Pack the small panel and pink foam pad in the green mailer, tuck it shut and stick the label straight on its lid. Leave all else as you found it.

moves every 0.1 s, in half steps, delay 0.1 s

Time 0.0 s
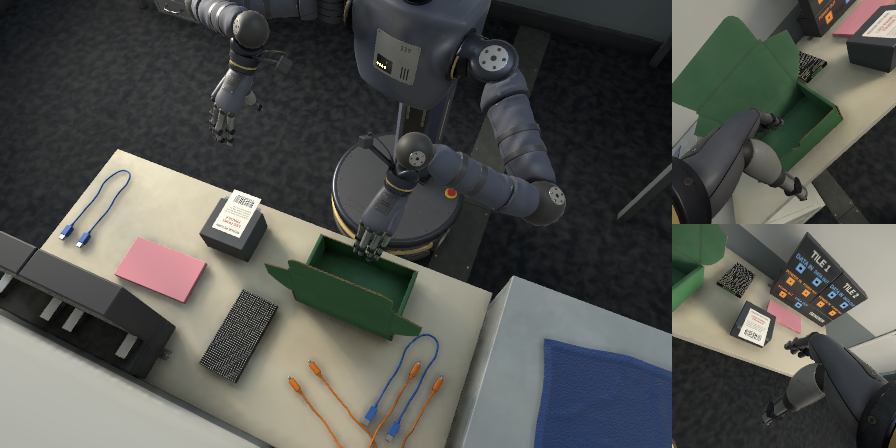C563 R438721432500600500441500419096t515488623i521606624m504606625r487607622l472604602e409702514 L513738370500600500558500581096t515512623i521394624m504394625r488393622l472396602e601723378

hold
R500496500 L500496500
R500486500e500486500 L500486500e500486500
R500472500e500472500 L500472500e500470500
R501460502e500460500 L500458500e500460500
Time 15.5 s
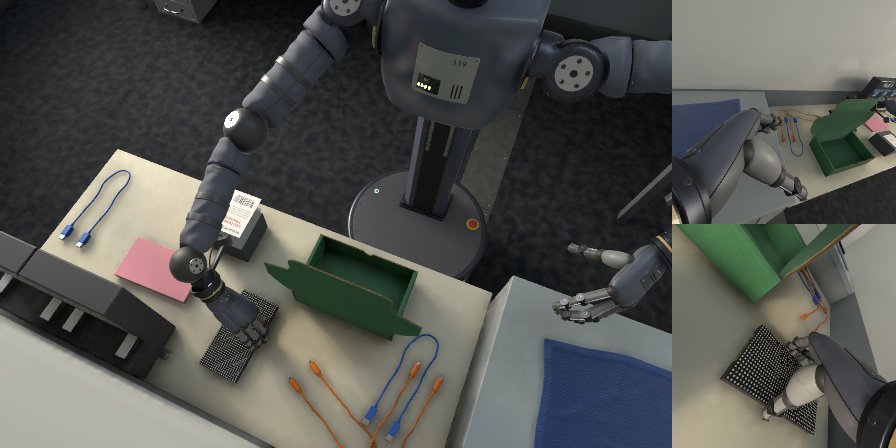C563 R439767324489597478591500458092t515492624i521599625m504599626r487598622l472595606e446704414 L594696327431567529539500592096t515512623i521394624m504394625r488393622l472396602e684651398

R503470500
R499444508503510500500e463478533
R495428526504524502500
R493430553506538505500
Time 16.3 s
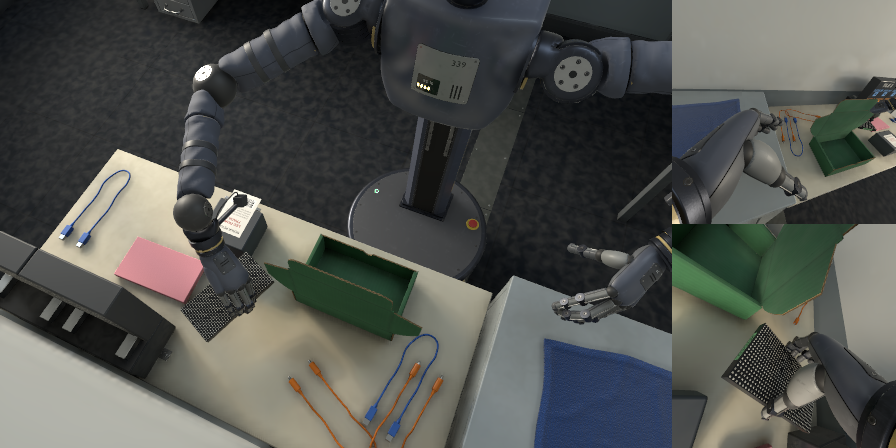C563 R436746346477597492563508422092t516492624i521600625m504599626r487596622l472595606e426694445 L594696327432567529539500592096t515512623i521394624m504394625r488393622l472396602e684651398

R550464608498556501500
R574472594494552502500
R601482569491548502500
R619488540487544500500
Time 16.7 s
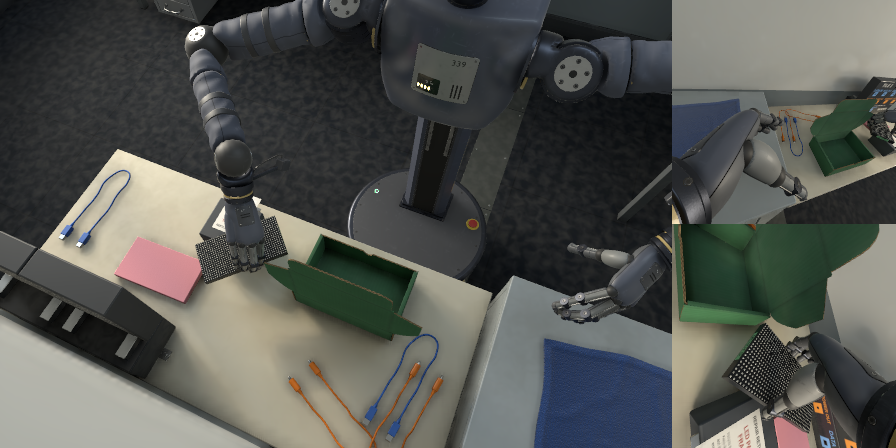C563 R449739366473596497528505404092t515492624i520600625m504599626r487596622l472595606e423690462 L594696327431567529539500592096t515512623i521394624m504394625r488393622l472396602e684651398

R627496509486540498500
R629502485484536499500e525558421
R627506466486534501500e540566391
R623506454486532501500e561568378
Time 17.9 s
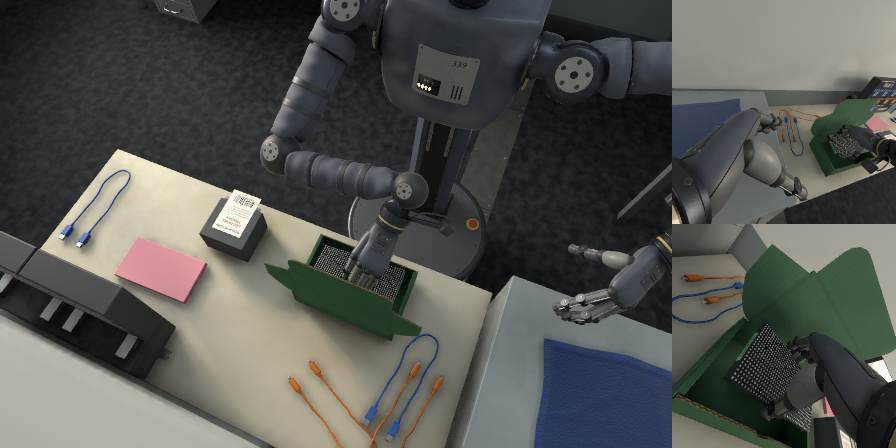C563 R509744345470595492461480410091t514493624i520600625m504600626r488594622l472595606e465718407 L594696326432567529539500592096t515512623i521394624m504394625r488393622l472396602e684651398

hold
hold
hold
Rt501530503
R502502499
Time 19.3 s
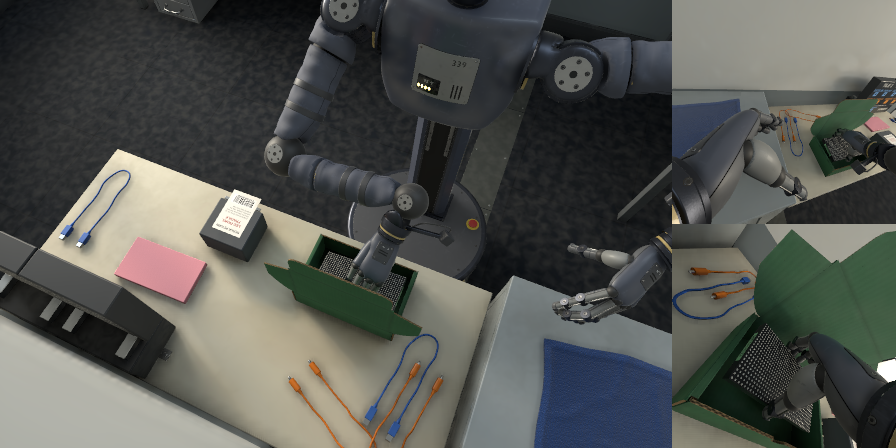C563 R509755343472596497461486409092t514493624i520599625m504599626r488594622l472595606e467723410 L594696327431567529539500592096t515512623i521394624m504394625r488393622l472396602e684651398

R501556494517500492500
R499542496514500495500i500482503r500501500
R502530496509500496500
R502518499504500499500
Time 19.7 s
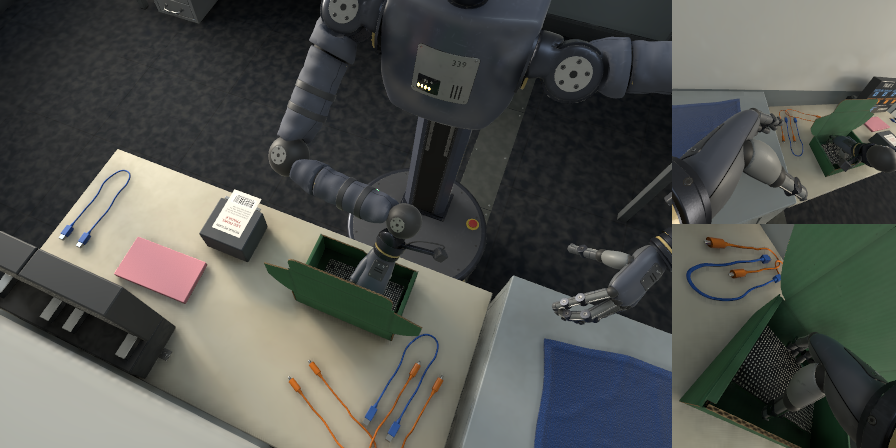C563 R509766343477597508461499408092t515493624i521600625m504599626r487594621l472595606e468724410 L594696327431567529539500592096t515512623i521394624m504394625r488393622l472396602e684651398

R503508500502500499500
hold
hold
R502502499500500500500
Rt499529503m500490500r501501501
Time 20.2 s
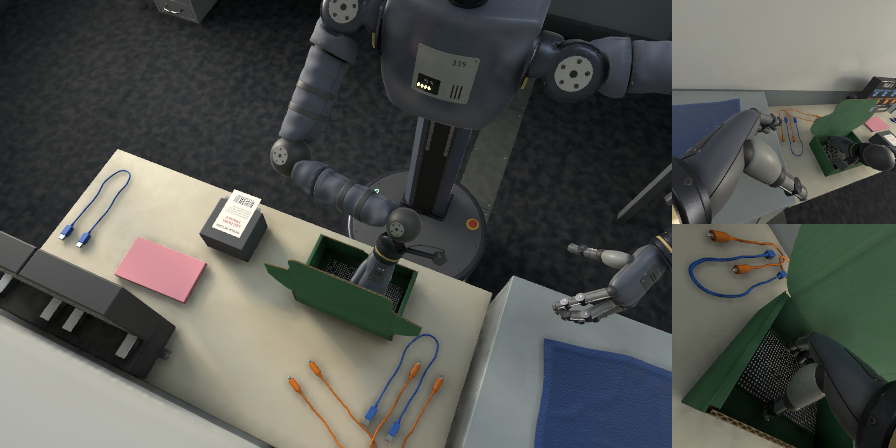C563 R510766343477597509461499408092t515493624i521600626m504599626r487594621l472595606e469724410 L594696327431567529539500592096t515512623i521394624m504394625r488393622l472396602e684651398

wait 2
Rt500517503i500489502m500494500
Rt500503501i500498501m500499500r499500500
Rt500499500i500501500m500501500r500501500l500501500
Rt500499500i500502500m500503500r500503500l501500500
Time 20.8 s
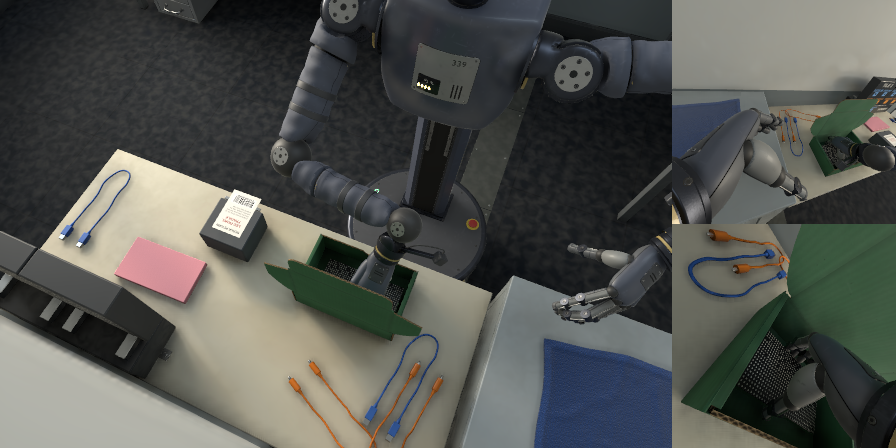C563 R510766343476597509461499408095t515491624i521602625m504600626r487594621l472596606e469724410 L594696327431567529539500592096t515512623i521394624m504394625r488393622l472396602e684651398

Rt500498499i500502499m500504500r500505500l500503499
Rt501496498i500505498m500506499r500506500l500506497
Rr500512499l499509495
Rm500503499r500509499l500508495
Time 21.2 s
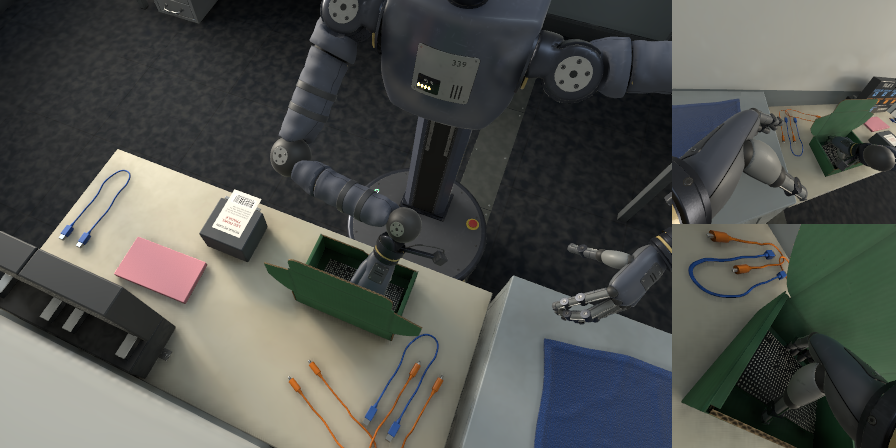C563 R510766342477597509461499408096t515487622i521606624m504605625r487600621l472600604e468724410 L594696327431567529539500592096t515512623i521394624m504394625r488393622l472396602e684651398

Rt500500501r500507500l500505497
Rm500502499r500502500l499504498
hold
Rm500503500
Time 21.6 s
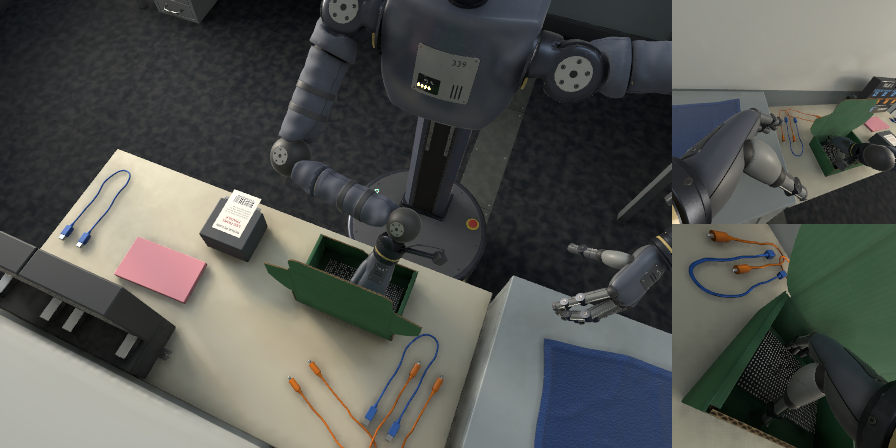C563 R510766343477597509461499408096t516486622i521607623m504606625r487609621l472605602e468724410 L594696327431567529539500592096t515512623i521394624m504394625r488393622l472396602e684651398

hold
hold
R501478502494500502500m501502499
R502454503486500505500
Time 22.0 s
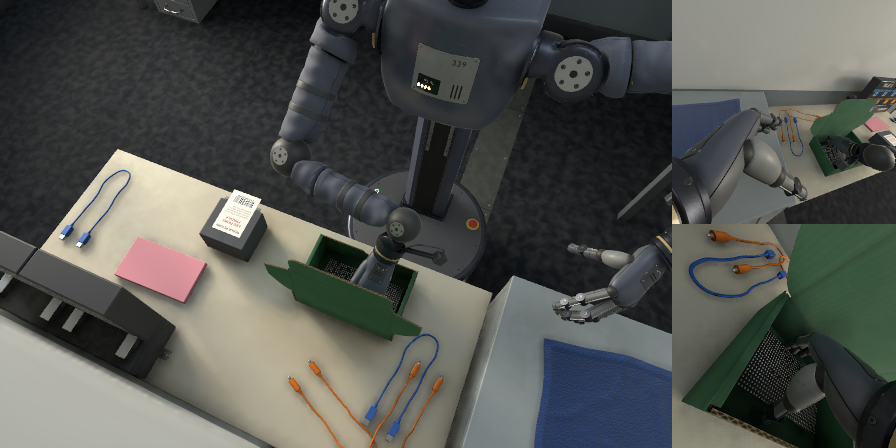C563 R510766343477597509461499408096t516486623i521607623m504608625r487609621l472606601e468724410 L594696327431567529539500592096t515512623i521394624m504394625r488393622l472396602e684651398

R505432506477500510500
R506426508476500511500m500501500
R502436509479500509500m499499500
R494452512485498504500e467484510
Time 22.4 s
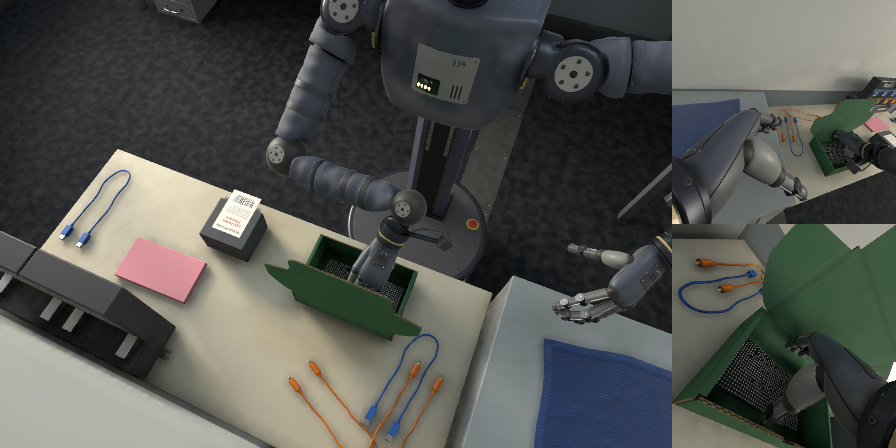C563 R510751344471596493461482410096t516486622i521607623m505609624r487609621l472606601e466721410 L594696327431567529539500592096t515512623i521394624m504394625r488393622l472396602e684651398

R471472527496498498500e447486530
R446490544504498492500e426492559
R420500561509498488500e407492589
R403502571510498487500e395482610
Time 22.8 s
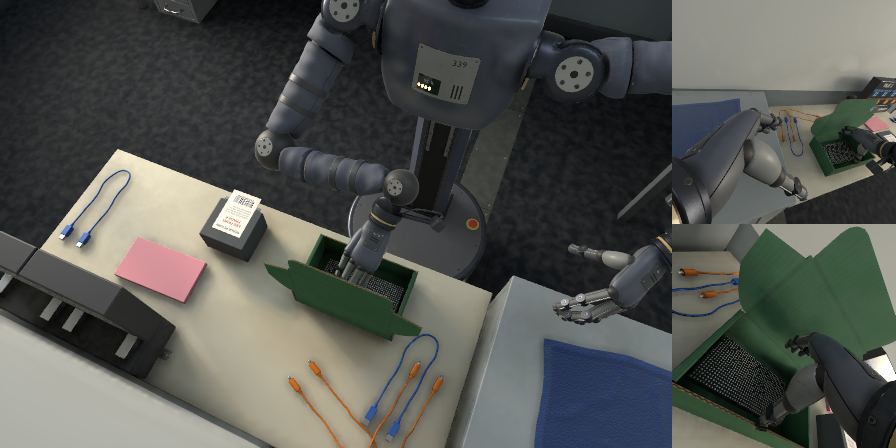C563 R502746351474596491462481409096t516486622i521607623m504608624r487609621l472606601e453719419 L594696326431567529539500592096t515512623i521394624m504394625r488393622l472396602e684651398

R392502570512500486500e395468623
R389504562513500488500e403454630
R384504548513498488500
R379504537514500489500
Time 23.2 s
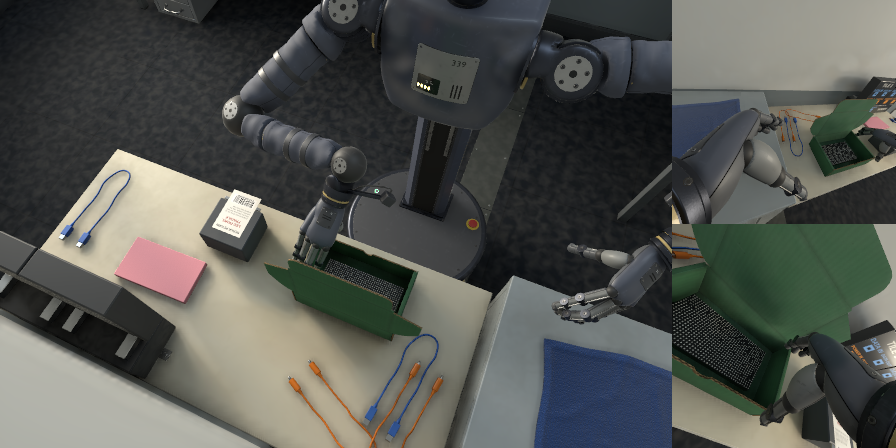C563 R478747365484599499462492408096t516486622i521607623m504608624r487609621l472606601e434711443 L594696327431567529539500592096t515512623i521394624m504394625r488393622l472396602e684651398

R376500522514500489500
R374500506513500490500
R373500489510500493500
R375500477509500496500
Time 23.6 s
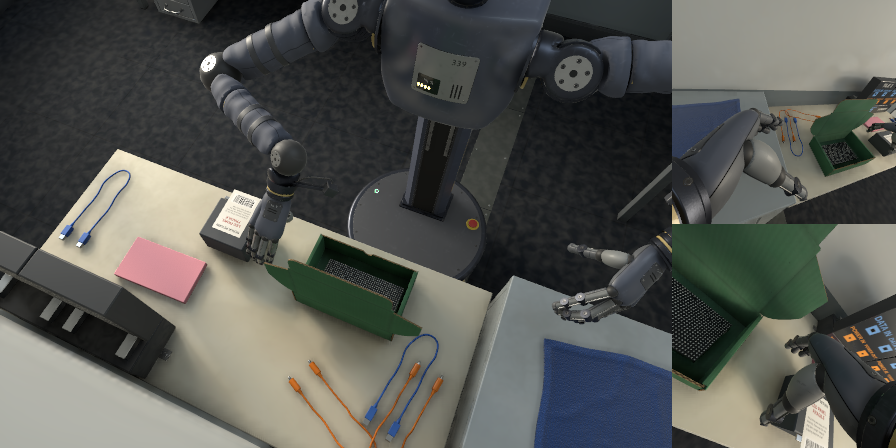C563 R452747369492599508462505408096t516486622i521607623m504608624r487609621l472606601e426700458 L594696327431567529539500592096t515512623i521394624m504394625r488393622l472396602e684651398

R375500472505498496500
R374502470502498496500e491474512
R374504473499496498500
R375504477496496498500
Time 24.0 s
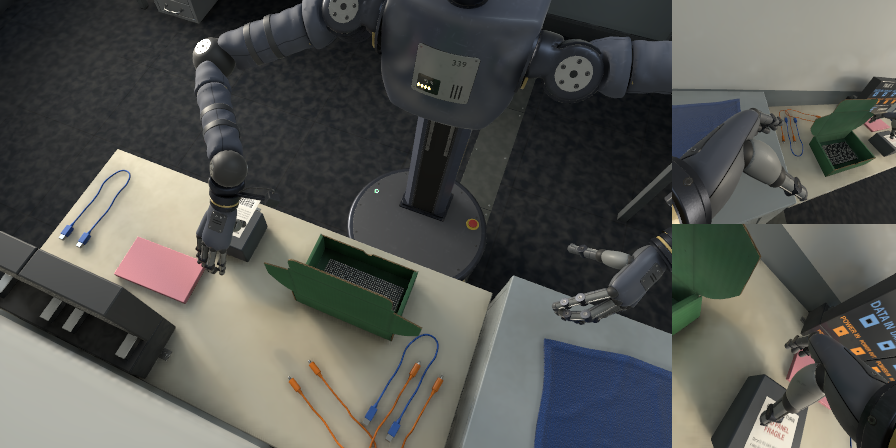C563 R424747363495599512464509407096t516486622i521607623m504608624r487609621l472606601e425695459 L594696327431567529539500592096t515512623i521394624m504394625r488393622l472396602e684651398

R375506485493496498500
R374508490492496496500
R378512498490494497500
R387516503489494498500
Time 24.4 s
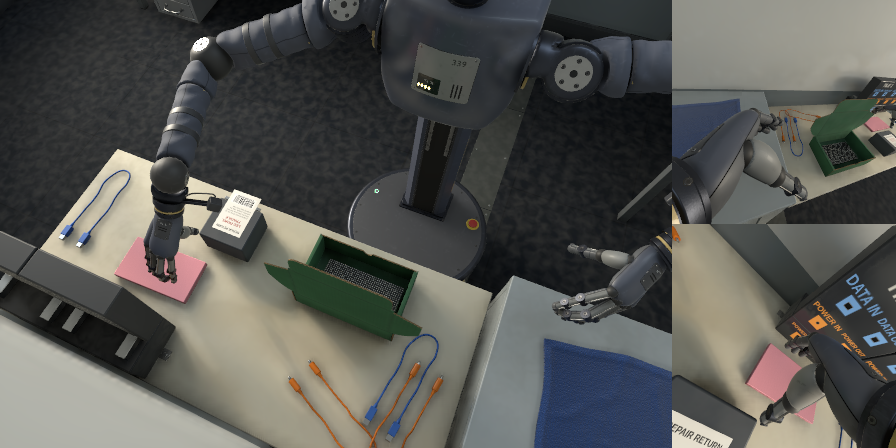C563 R397748360498600507467506406096t516486622i521607623m504608624r487609621l472606601e425695456 L594696327431567529539500592096t515512623i521394624m504394625r488393622l472396602e684651398

R413522508490494497500
R443522508490494497500
R474516505
hold
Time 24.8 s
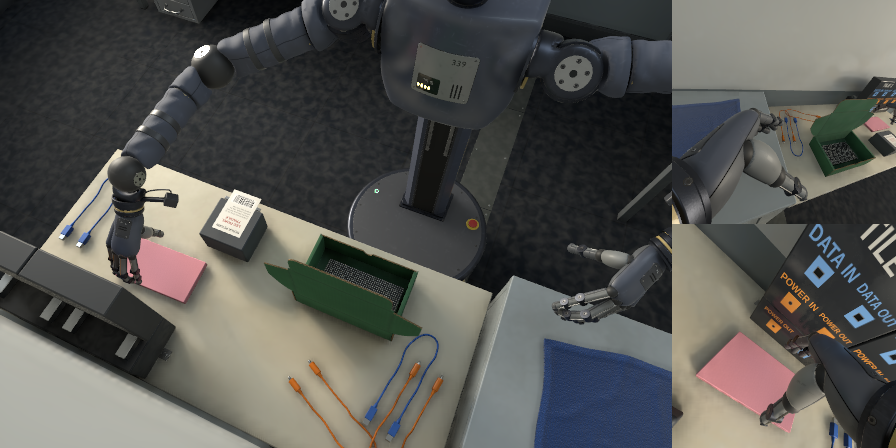C563 R380752361500600500471500404096t516486622i521607623m504608624r487609621l472606601e426697453 L594696327432567529539500592096t515512623i521394624m504394625r488393622l472396602e684651398

hold
hold
hold
hold
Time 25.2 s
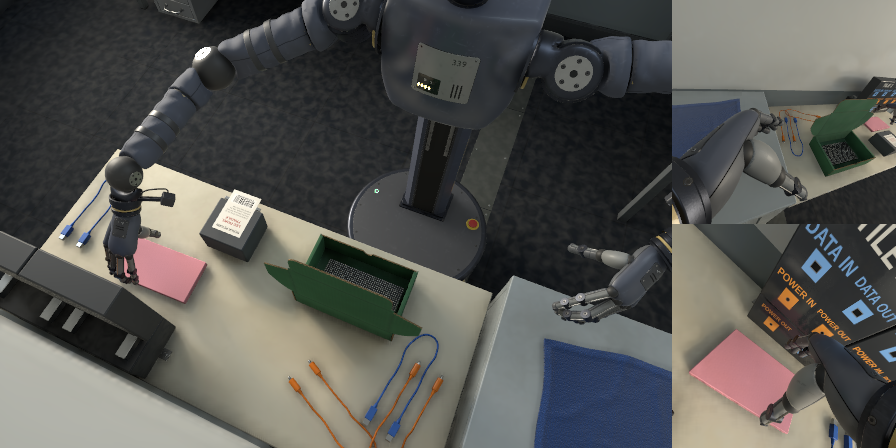C563 R380752361500600500471500404096t516486622i521607623m504608624r487609621l472606601e426697453 L594696327431567529539500592096t515512623i521394624m504394625r488393622l472396602e684651398

hold
R504498499
hold
hold
hold
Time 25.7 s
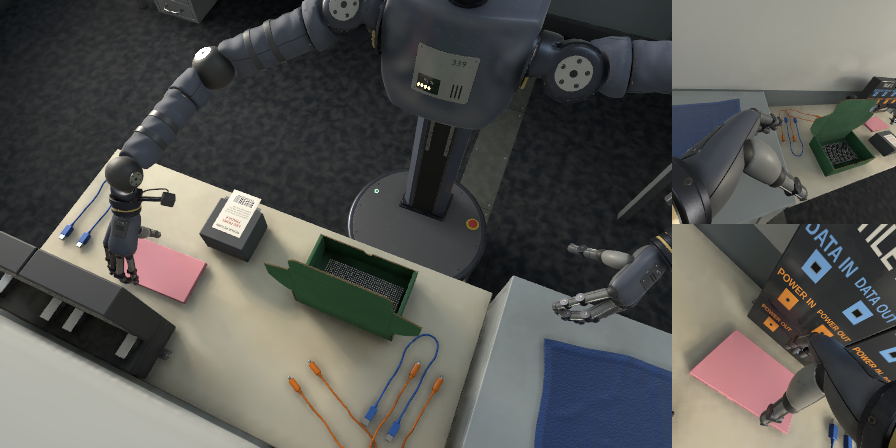C563 R380752361500600500471500404096t516486622i521607623m504608624r487609621l472606601e426697453 L594696327431567529539500592096t515512623i521394624m504394625r488393622l472396602e684651398

R513522498500506500500t499491495i500509495m500508495r501508495l500508494
R522544493500512500500t501488493i500511493m500511493l501508494
R523556490500512500500t500490494r500508495
R517556492500508500500t498496497r500505497l500504496
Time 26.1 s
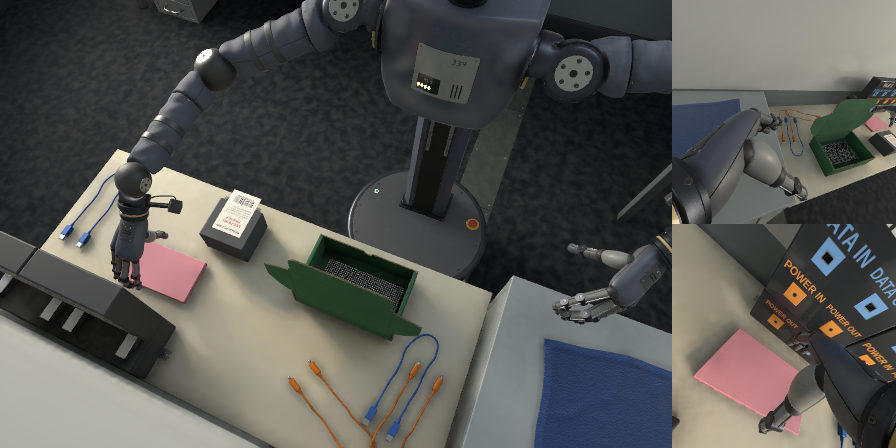C563 R383759360500600500465500406096t516476617i521617617m504618618r488617616l472614595e427700452 L594696327431567529539500592096t515512623i521394624m504394625r488393622l472396602e684651398

R510552497500504500500t499499499i500502499r500503498
R507544500e506514488
R503524500
hold
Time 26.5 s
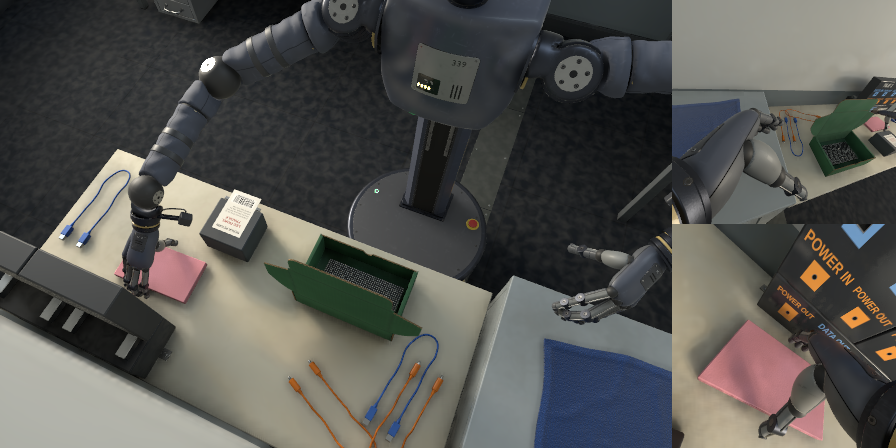C563 R383768359500600500464500407096t515475616i521619616m504619617r488619614l473614595e428702451 L594696327432567529539500592096t515512623i521394624m504394625r488393622l472396602e684651398

R504500499
hold
Rt500502501i500495503m500496503r500496503l499492506
Rt500511507i500487508m500488508r500488507l499488508
Rt500512507i500487507r500488507
Rt500510505i500486506m500487505r500488504l500495503
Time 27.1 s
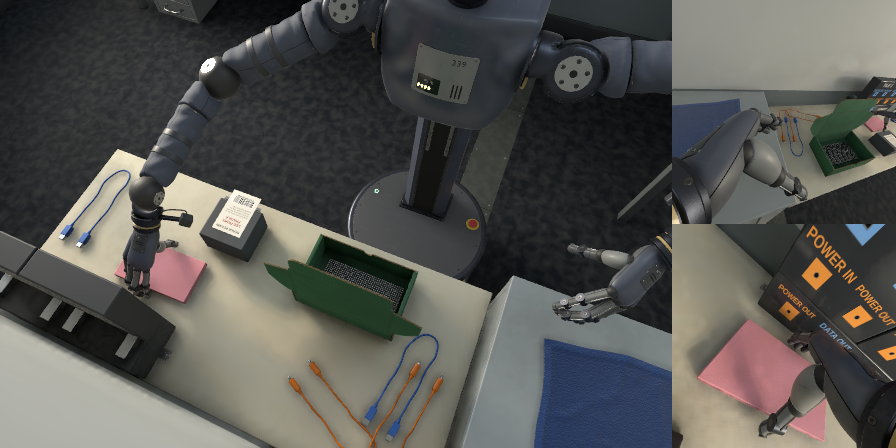C563 R383768359500600500464500407096t515481620i521612622m504612623r488612619l472602603e428702451 L594696327432567529539500592096t515512623i521394624m504394625r488393622l472396602e684651398

Rt500505502i500498501m500498500l500502499
Rt501510503i500497501
Rt500517504i500495501r500498501
Rt500519504i499492502m500499500r500497501
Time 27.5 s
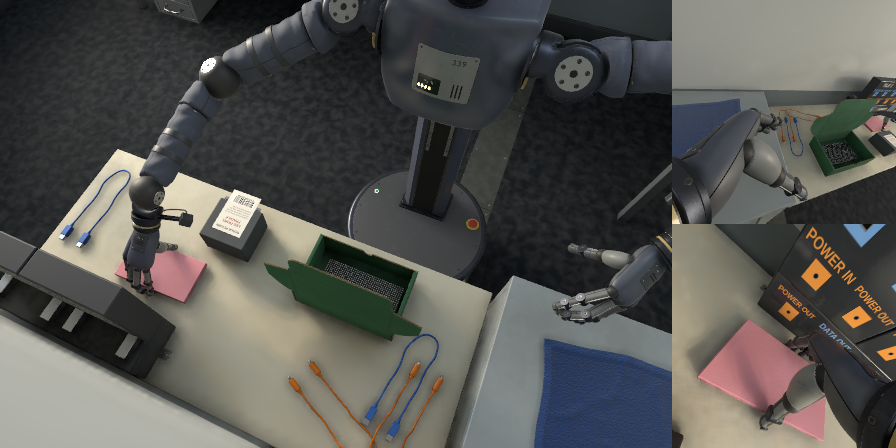C563 R383768359500600500464500407096t515484622i521608623m504608624r488605621l472602604e428702451 L594696327431567529539500592096t515512623i521394624m504394625r488393622l472396602e684651398

Rt500516504i499492503m500497501r500495501
Rt499516504i500487504m500492502r500494502l500497501
hold
Rm500495502
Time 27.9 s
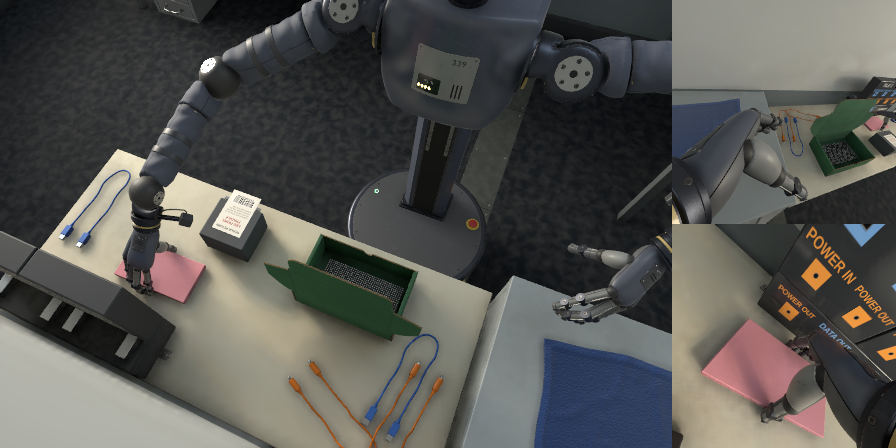C563 R383768359500600500464500407096t515489623i521606624m504605625r487604621l472600604e428702451 L594696327431567529539500592096t515512623i521394624m504394625r488393622l472396602e684651398

Ri500491503m500497501r500497501
R504500502
R504480502
R506454501
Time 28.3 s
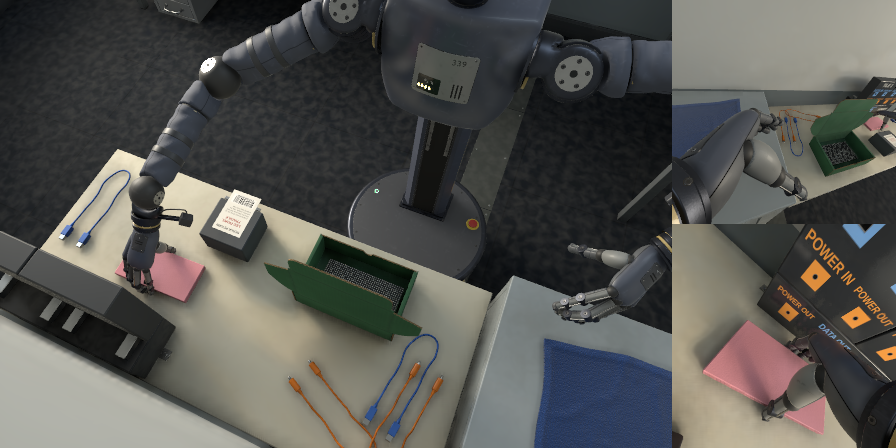C563 R384767359500600500464500407096t514492624i521604625m504603626r487603622l472599605e428702451 L594696327431567529539500592096t515512623i521394624m504394625r488393622l472396602e684651398

R517428499502498499500
R537418502502496496500t501513503i499490503m500497500l500499501
R566422505502494496500
R592434508504492495500
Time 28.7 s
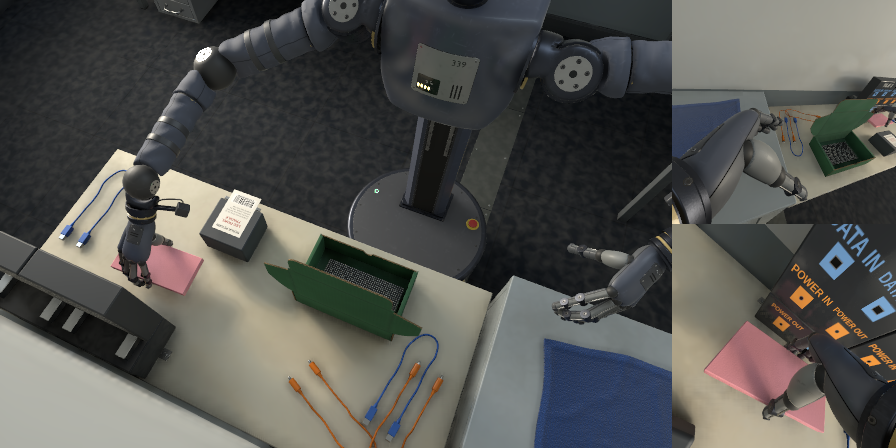C563 R388752360502600500466501406094t514493625i521603625m504602626r487602623l472599605e425696457 L594696327431567529539500592096t515512623i521394624m504394625r488393622l472396602e684651398

R611452514504492495500
R621466516502492496500r500501499
R626478520503492498500
R627484521503492500500
